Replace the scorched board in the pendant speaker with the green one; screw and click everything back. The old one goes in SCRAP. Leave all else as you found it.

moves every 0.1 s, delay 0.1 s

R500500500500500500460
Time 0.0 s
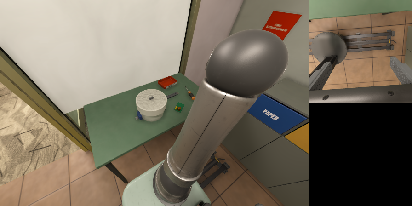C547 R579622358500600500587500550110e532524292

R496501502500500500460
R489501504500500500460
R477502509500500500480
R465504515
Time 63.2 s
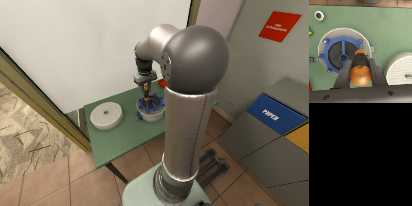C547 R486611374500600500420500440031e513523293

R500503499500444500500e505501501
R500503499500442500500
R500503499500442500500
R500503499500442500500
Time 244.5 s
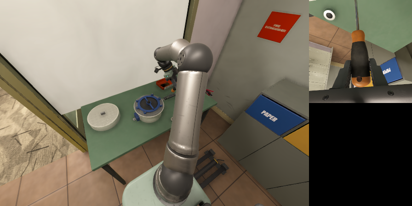C547 R536618400559579482530500595033e525540330

R481471488496485484500
R481473489497485484500
R483476490498486484500
R485483492499488486500
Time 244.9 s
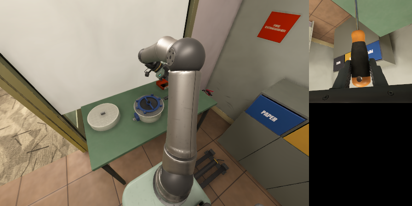C547 R528607396577564492510500599033e519536325

R484495491499493491500
R483507491
R488524495
R495535498
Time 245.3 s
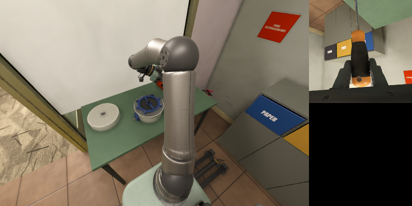C547 R521607393584555499501500600033e514535322

R499532500e502510514
R498522500500500502500
R496513500500500510500
R493507500500500518500
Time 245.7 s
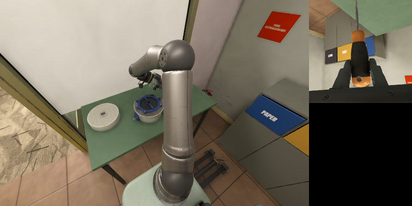C547 R520619392582557498502500600033e514538328

R494504500501500522500
R495502500500500523500
R498501500500500522500
R498500500501500522500
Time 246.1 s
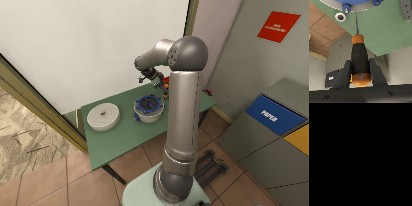C547 R518621392561579499502501600032e519534322

R497500500501500522500
R497500500501499523500
R498501501500500523500
R498500501500500523500
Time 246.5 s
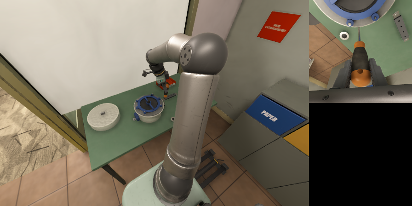C547 R518621392532595500501500600032e525531314

R497500501501500523500e520498490
R498500500501500521500
R499500500500500514500
hold
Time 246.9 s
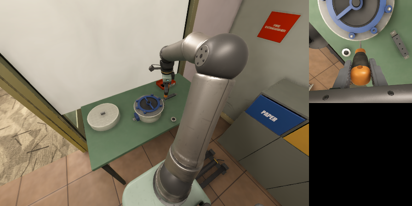C547 R517621392501600500501500600032e534530310

hold
R503501500500492501490
R507500500500484501500
R509497500500482501500
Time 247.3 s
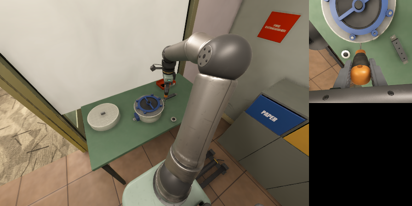C547 R518621392499600500493500600031e535530310

R506492500500482500500
R503483500500482499500
R500474500500482499500
R497469501500482499500
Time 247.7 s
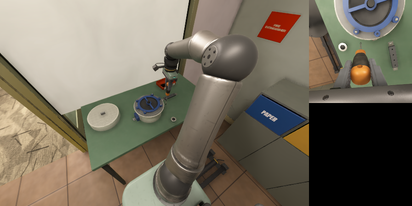C547 R520616392499600500466500594031e537530308

R493470502500482500500
R490479505500482500500
R488488509500482500500
R482495517500482500500e507511520
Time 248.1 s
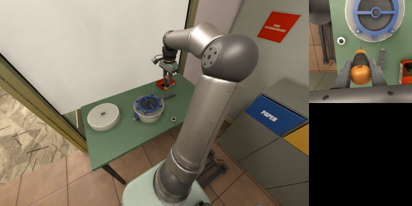C547 R517605394500600500441500581031e536529307

R476497523500482500500
R471499528500481500500
R469500529501481500500
R470503528501482500500
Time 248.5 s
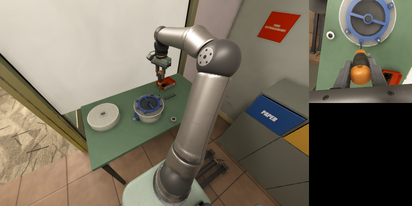C547 R504604406500600500418500558031e537537322

R473504525500482500500
R480505519500482500500
R486506512500482500500
R493504505501482500500
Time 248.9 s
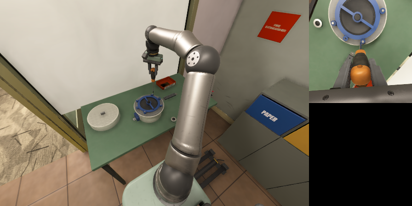C547 R495606414500600500407500536031e534543332

R498503502501483500500
R500501500500490501500
hold
R500500500500500500500
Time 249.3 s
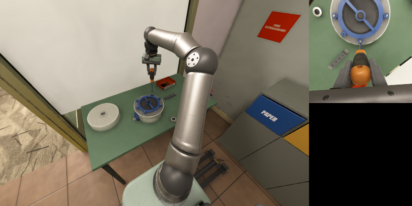C547 R494607415500600500402500518031e535545334

hold
R500500500
R500503500
R501506499
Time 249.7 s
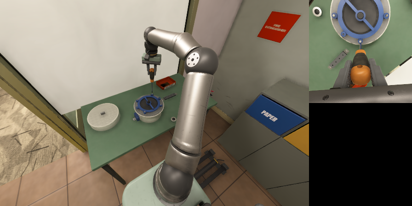C547 R494607415500600500402500518031e535545334

R501507499
R500506499500504500500
R500504499500524500500
R500502499500545500500
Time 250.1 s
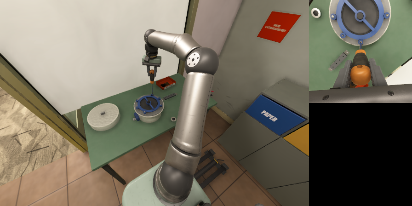C547 R494609415500600500403500525031e535546334

R500502500500555500500e490494496
R500502500500557500500
R500502499500557500500
R499502499500557500500
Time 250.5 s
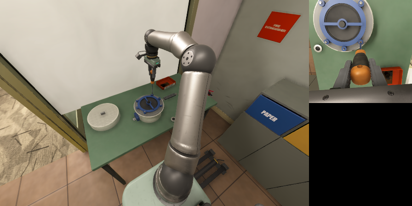C547 R494610415500600500461500592031e529542331

R499502499500557500500
R499502500500558500500
R499502500499558500500
R499502500500557500500e490497498
